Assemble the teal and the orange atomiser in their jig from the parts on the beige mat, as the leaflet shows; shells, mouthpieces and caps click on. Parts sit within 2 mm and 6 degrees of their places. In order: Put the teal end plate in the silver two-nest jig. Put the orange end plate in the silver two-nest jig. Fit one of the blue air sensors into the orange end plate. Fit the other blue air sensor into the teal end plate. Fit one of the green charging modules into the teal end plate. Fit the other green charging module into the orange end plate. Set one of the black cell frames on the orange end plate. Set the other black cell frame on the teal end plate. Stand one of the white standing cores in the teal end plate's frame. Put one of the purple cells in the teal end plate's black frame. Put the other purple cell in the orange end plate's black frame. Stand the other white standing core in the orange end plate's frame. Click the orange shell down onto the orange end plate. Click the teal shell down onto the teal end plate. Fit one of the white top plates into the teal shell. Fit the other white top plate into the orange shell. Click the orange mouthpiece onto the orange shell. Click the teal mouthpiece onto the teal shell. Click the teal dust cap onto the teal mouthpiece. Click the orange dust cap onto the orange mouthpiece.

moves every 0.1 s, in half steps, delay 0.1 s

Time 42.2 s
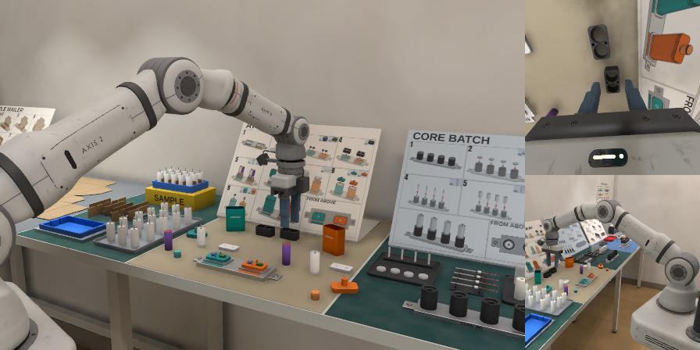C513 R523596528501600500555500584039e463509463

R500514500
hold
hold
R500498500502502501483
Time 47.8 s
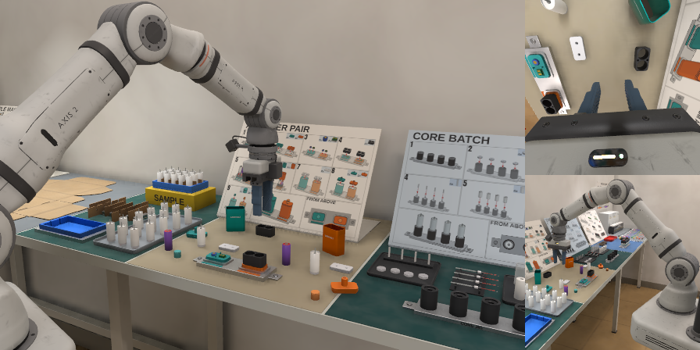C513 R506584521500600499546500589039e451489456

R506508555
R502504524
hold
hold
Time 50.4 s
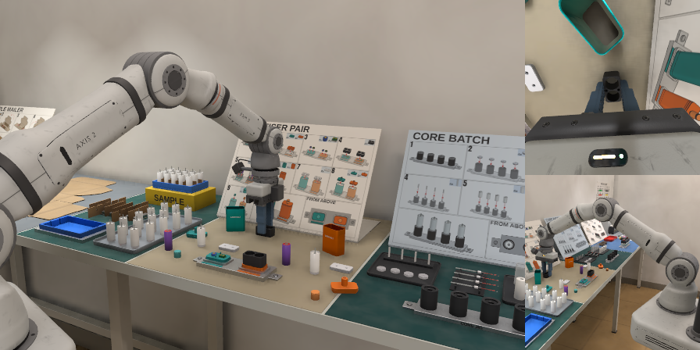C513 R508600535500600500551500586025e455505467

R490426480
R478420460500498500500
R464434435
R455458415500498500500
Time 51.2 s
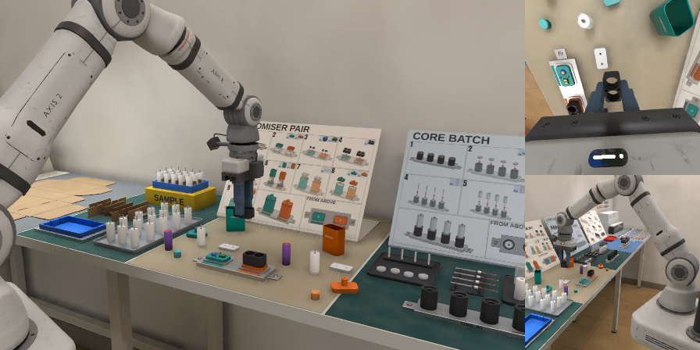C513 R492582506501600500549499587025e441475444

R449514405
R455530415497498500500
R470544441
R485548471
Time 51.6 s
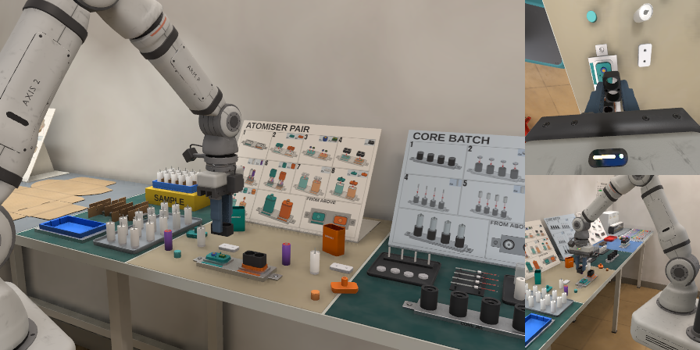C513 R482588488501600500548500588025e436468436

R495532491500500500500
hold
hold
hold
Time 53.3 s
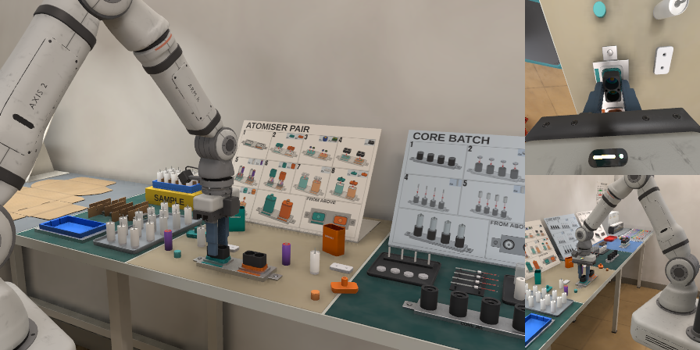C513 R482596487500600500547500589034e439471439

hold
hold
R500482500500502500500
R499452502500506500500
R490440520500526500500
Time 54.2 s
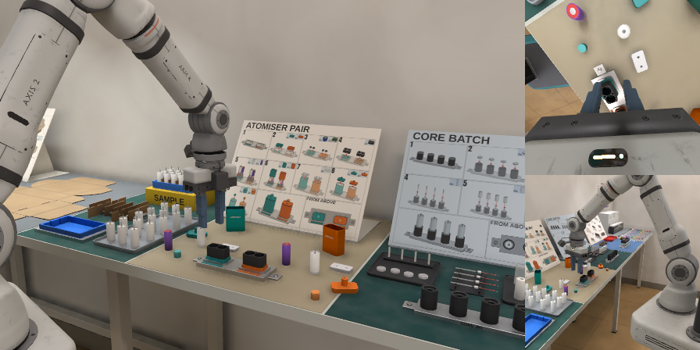C513 R475583502501600500583499556034e433469441

R459496582502558501500
R474498553502540501500
R489498524502518501500
hold
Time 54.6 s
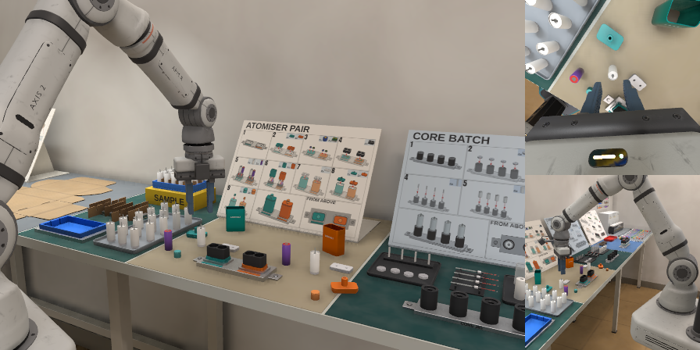C513 R469583515500600500596500529034e431473448

hold
hold
R501528498
R502556497500498500500
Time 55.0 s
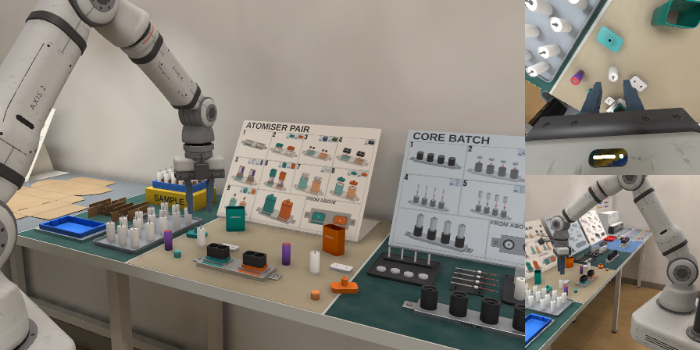C513 R469585515500600500596500529034e432473449

R503566500
R500558500
R498536499
R500512500
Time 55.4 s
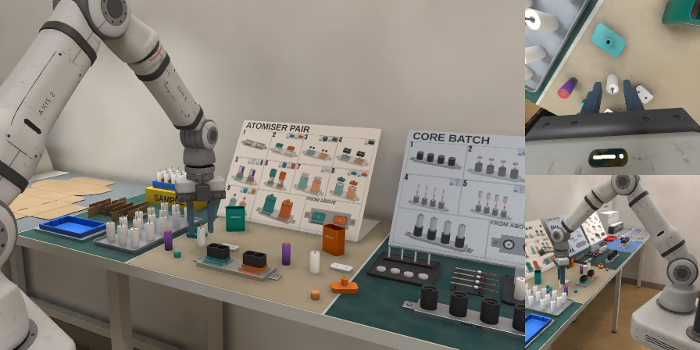C513 R469596515500600500595500530034e434477453

R500500500
R500500500500500500483
hold
hold
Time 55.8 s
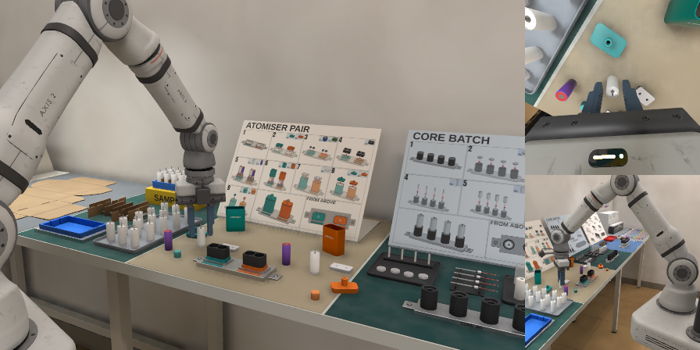C513 R469597515500600500595500530022e435478454

hold
hold
hold
R500474500501496498500
R501448496500492500500
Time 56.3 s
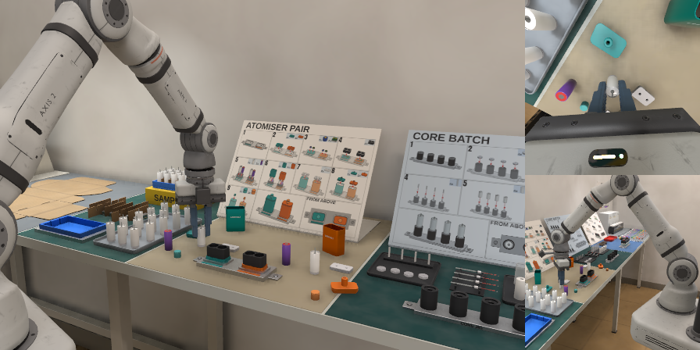C513 R469597515500600500595500530019e435478454

R505424484500482500500
R514416468500470500500
R523434444500452500500
R529464424500438500500
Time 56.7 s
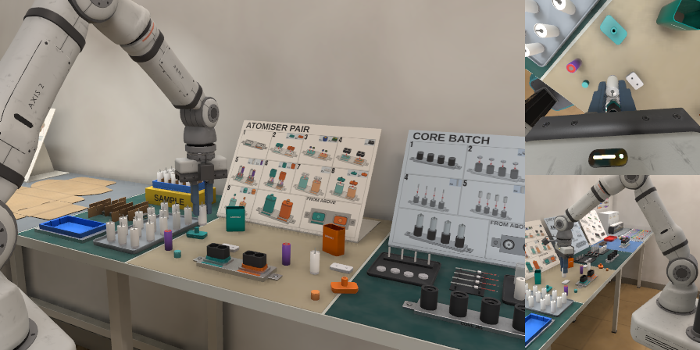C513 R472579508501600501585499552019e431469442

R534490413499434502500
R536508411499438502500
R527526432500450500500
R515532461498464499500
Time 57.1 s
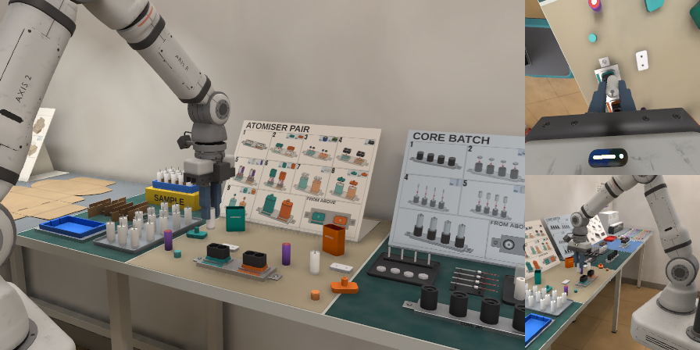C513 R478580492500600501558500581019e432465434

R505524484498480499500
hold
hold
hold
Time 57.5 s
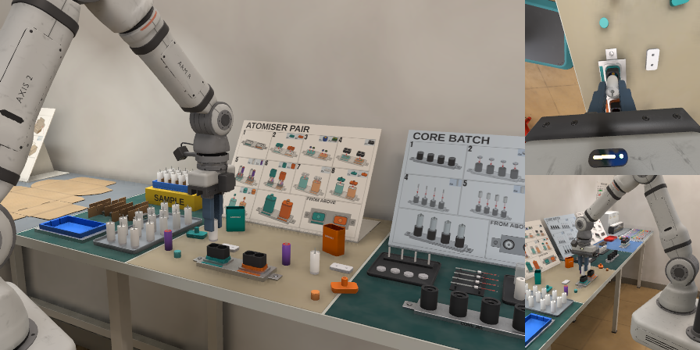C513 R479584488500600500547500588019e433466433

hold
hold
R502510501
R502518501
R500520500
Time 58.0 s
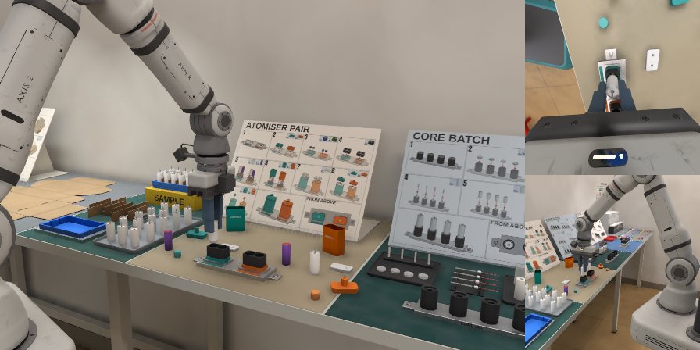C513 R479586488500600500547500588019e434466434

R500518500
R500522500
R500526500
R500518500
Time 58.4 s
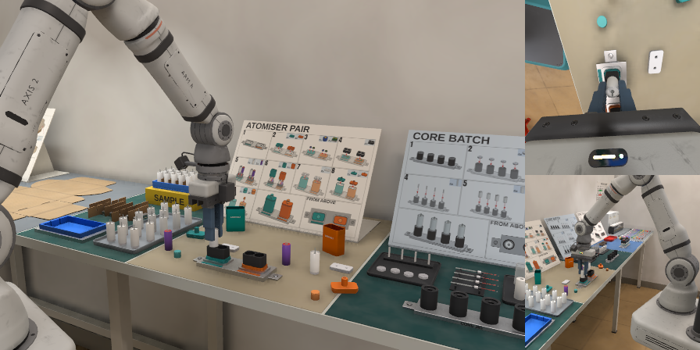C513 R479591489500600500547500588019e436468437

hold
hold
R500500500500500500509
hold
hold
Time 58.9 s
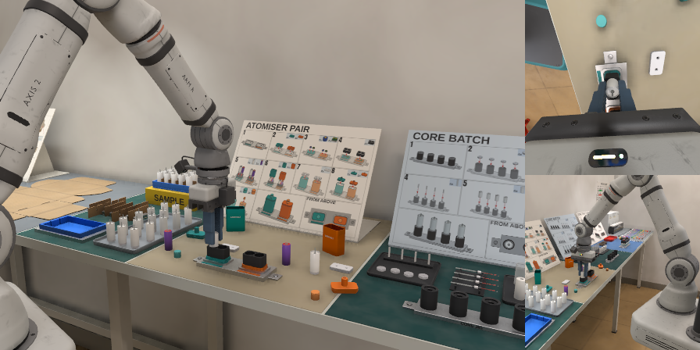C513 R479591489500600500547500588019e436468437

hold
R498484499
R498454499
R495424504
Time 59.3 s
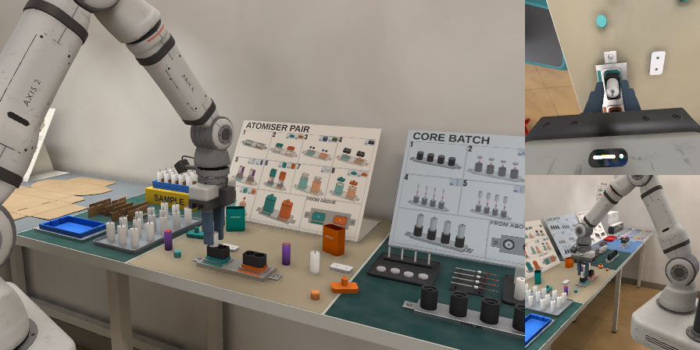C513 R479590489500600500547500588028e436468436

R488408509
R465430526500500500503
R431478548
R407522565
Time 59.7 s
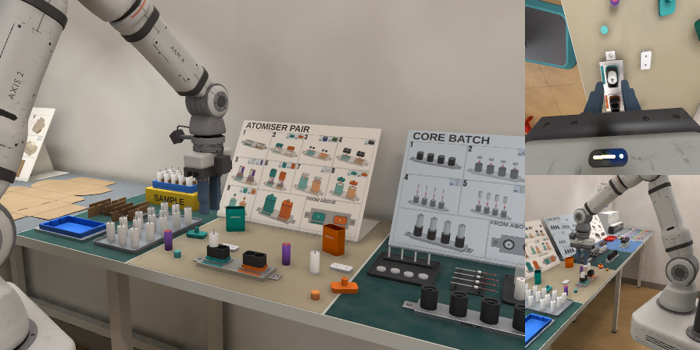C513 R474573492501600501547499588028e427463431

R402544566
R412548558
R431544548
R456532531
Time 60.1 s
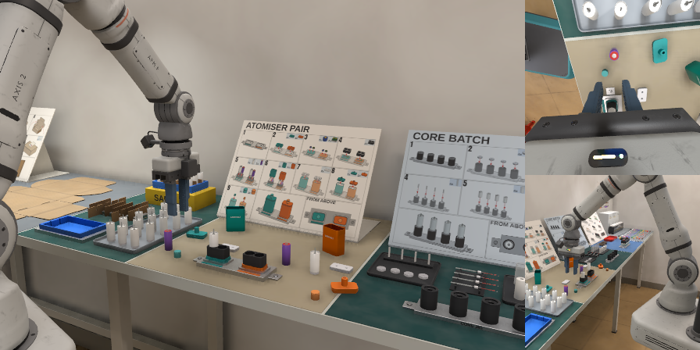C513 R454582506501600500547500588031e423466441

R482514514
R496504502
R501500498
hold
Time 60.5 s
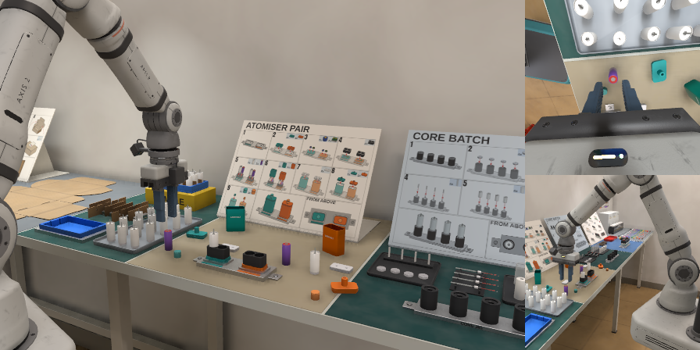C513 R450585509500600500547499588031e422467443

hold
R502524501
R502548501
R502556501
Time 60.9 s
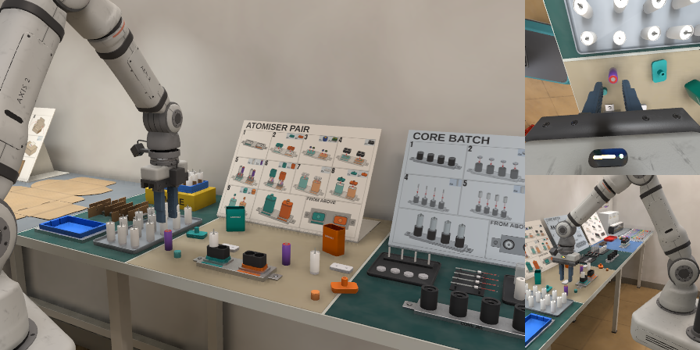C513 R451587509500600501547499588031e423468444

R500548500
R500528500
R500510500
hold
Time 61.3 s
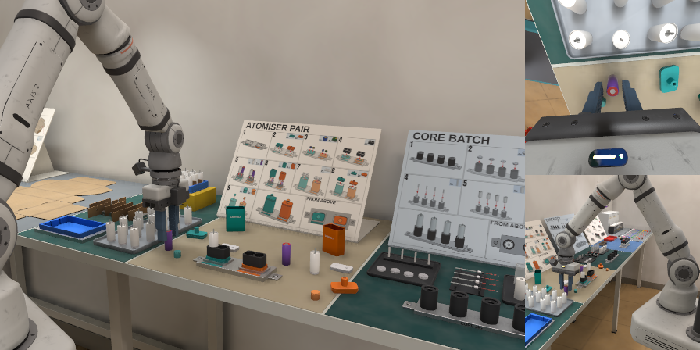C513 R451597510500600500547500588031e425472449

R500500500500500500485
hold
hold
hold
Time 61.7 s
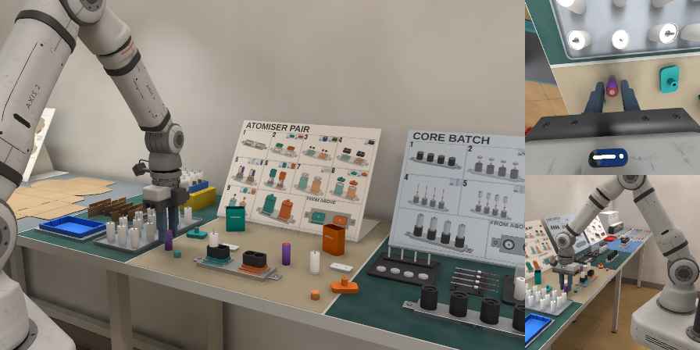C513 R451597510500600500547500588018e425472450

hold
hold
R498474499
R498444499
R500414500
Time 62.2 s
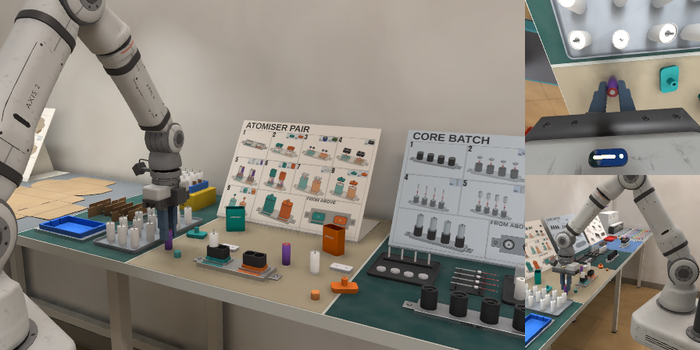C513 R451595510500600500547500588017e425471448

R505398496
R525398484
R546410467
R571440454
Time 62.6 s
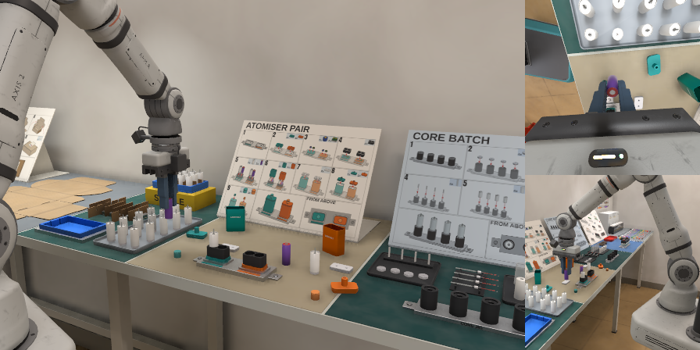C513 R453575508500600501547499588017e421464437

R587468443
R593488438
R592502437
R585522442
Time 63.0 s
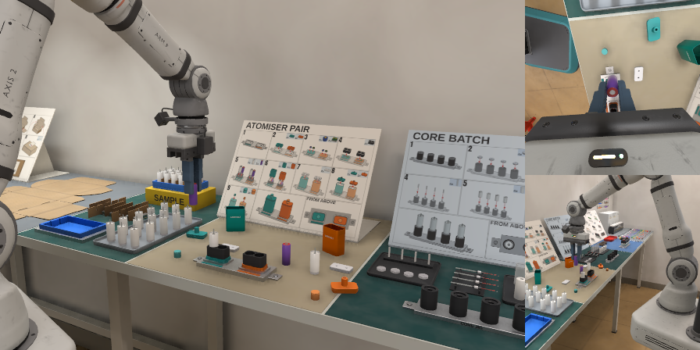C513 R472566494500600501547499588017e426462428

R572540452
R542546472
R516544489
R501538498
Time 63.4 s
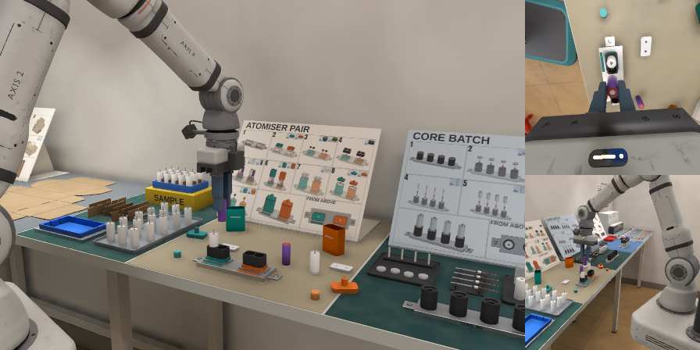C513 R485574485500600500547500588017e433464429

R498536499
R499534502
R499530502
R500518500
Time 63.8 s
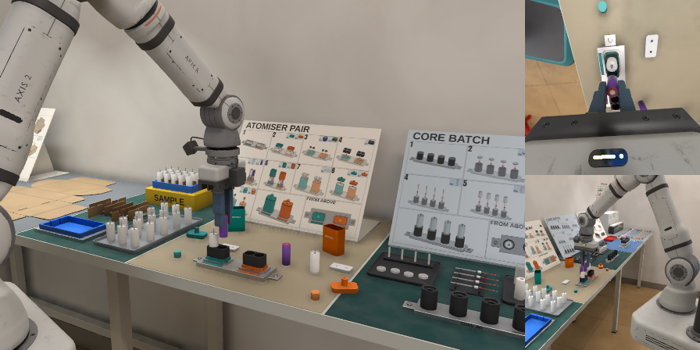C513 R485582485500600500547500588017e435466432

hold
hold
hold
R497510500
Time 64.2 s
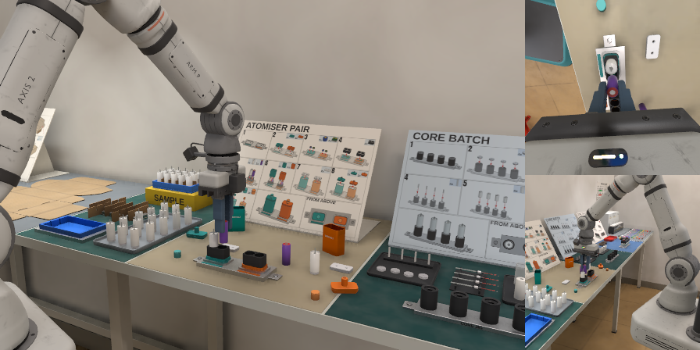C513 R485583485500600500547500588017e436466432

R493518502
R494520501
R497518500
R500522500
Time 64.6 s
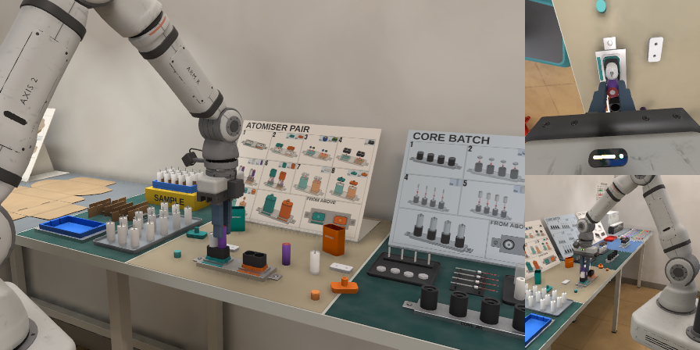C513 R484587486500600500547500588017e436467434

R500526500
R500518500
hold
hold
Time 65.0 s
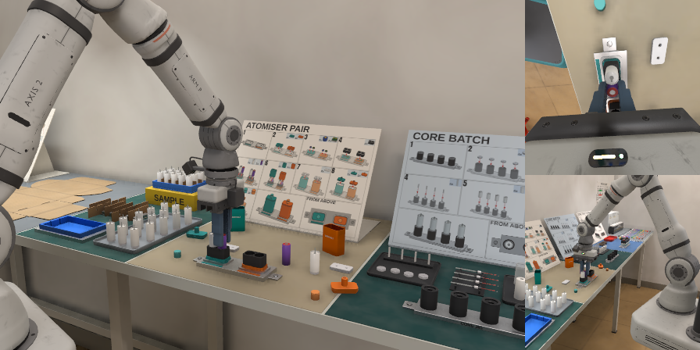C513 R484591486500600500547500588017e438469436

hold
R500500500498500499509
hold
R500500500500500500500
hold
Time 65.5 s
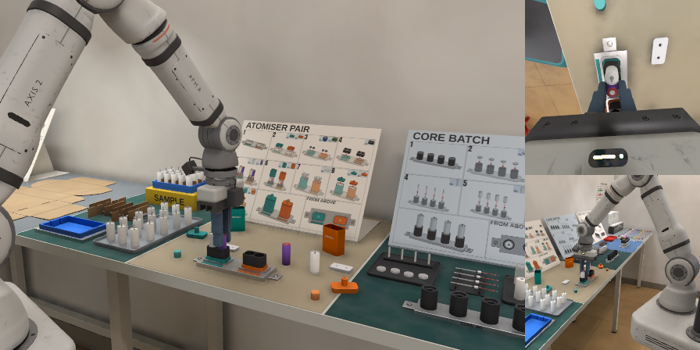C513 R484591486501600500547500588024e438469436

hold
R500500500
R500484500
R500454500
R513440500500482500500
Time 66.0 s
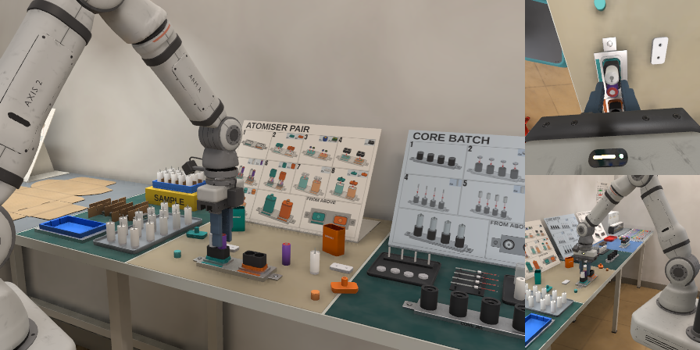C513 R484590486501600500547500588026e438468435

R536452502500452500500
R566476506500430500505
R594498509500422500500
R609512509500422500500
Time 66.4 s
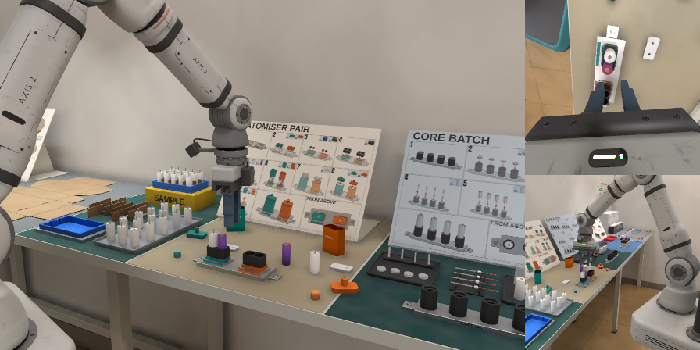C513 R492580486501600500518500598027e438467433

R614520509500424500500
R594520506500432500500
R559516505500442500500
R528510504501460498500
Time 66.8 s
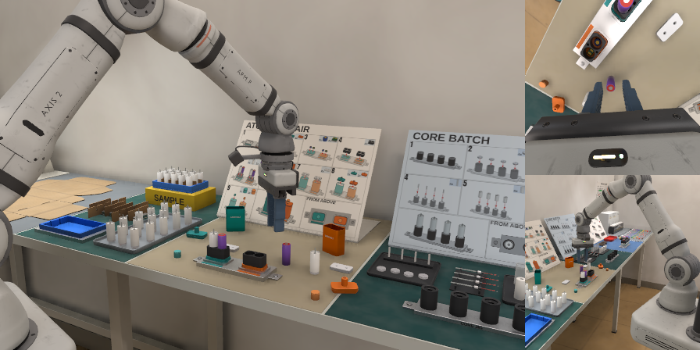C513 R516584487500600500459500591031e454478438

R508504499501482498500
R501500498
hold
hold
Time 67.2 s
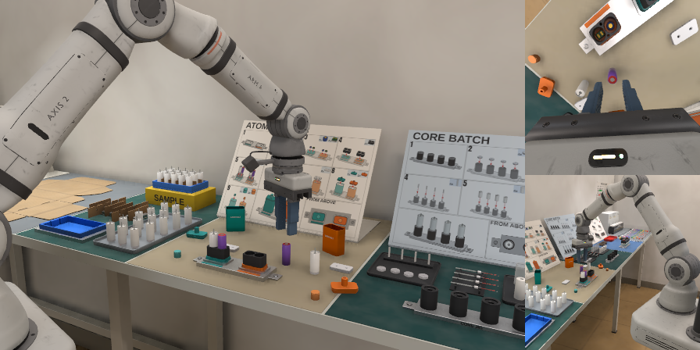C513 R518585488500600501447500585031e455479438

hold
R500522500
R503546500
R503556500
R500550500
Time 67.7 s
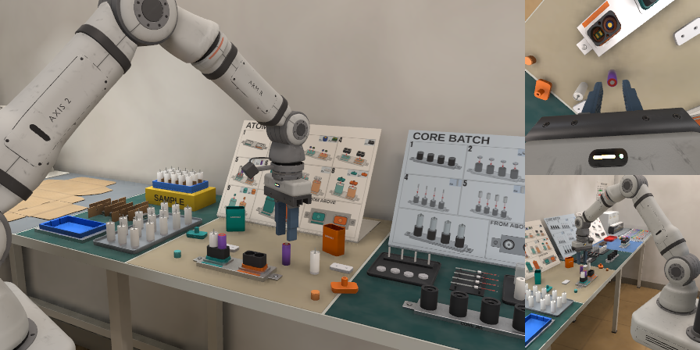C513 R518592488500600500448500585031e458482440

R498530499498500499500
hold
R500500500500500500500
hold
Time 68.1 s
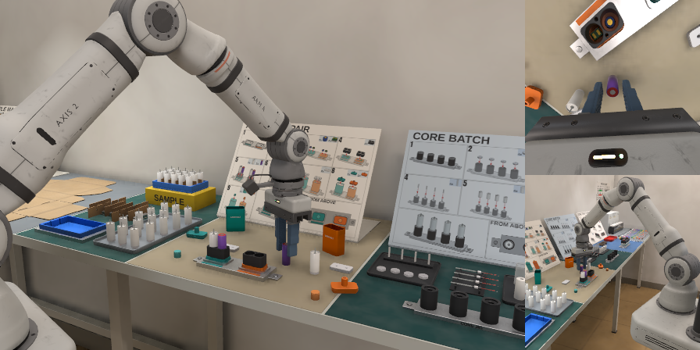C513 R518597488501600500447501585031e459484441

R500500500500500500484
hold
hold
hold
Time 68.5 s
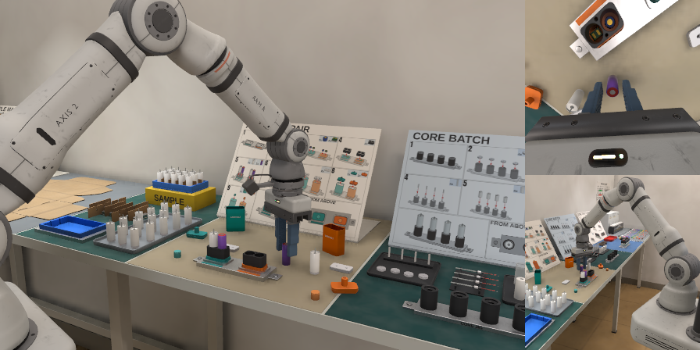C513 R518597488501600500447500585030e459484442

hold
hold
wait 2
R500470500500506500500
R497440498500516500500
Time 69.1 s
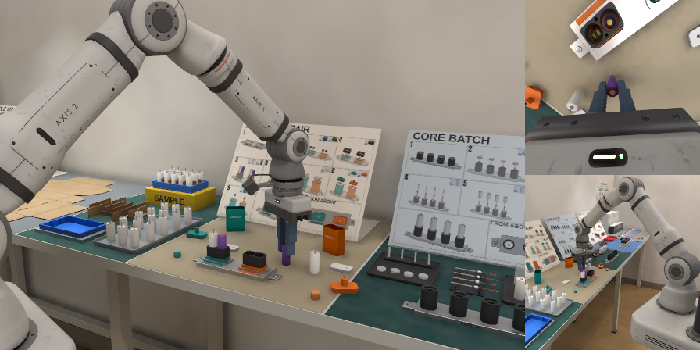C513 R518597488501600500447500585017e459484441

R487416487500534500500
R476414479500552500500
R469438471500568500500
R463470466500576500500
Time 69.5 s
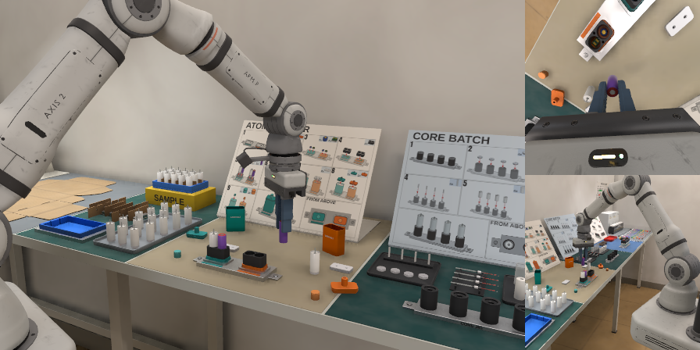C513 R515579485501600500476500597017e450474434

R459496461499578502500
R456510459500576500500
R464524468500564500500
R476534479500548500500
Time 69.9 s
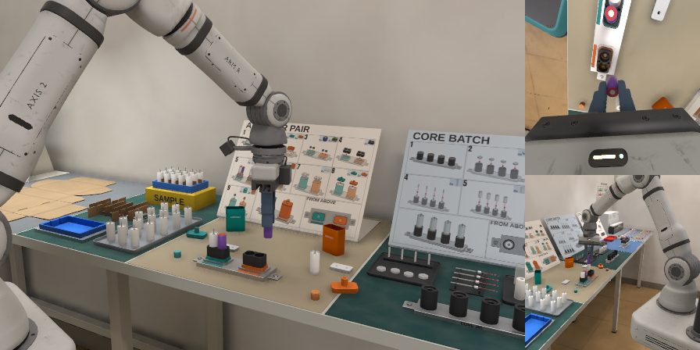C513 R506579477501600500532500595017e445469429

R490526490500526500500
hold
hold
hold
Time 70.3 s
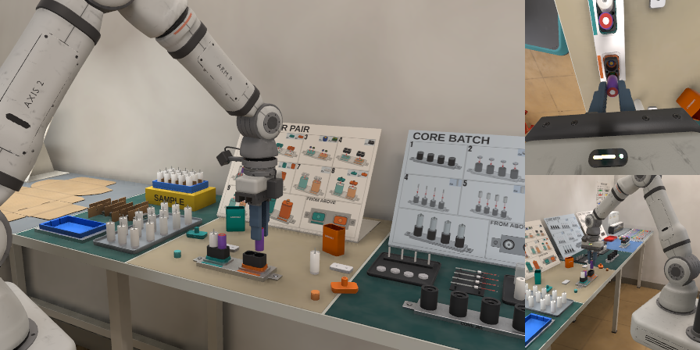C513 R504584475501600500547500588017e445469429

hold
hold
R498510499
R498520499
R500520500
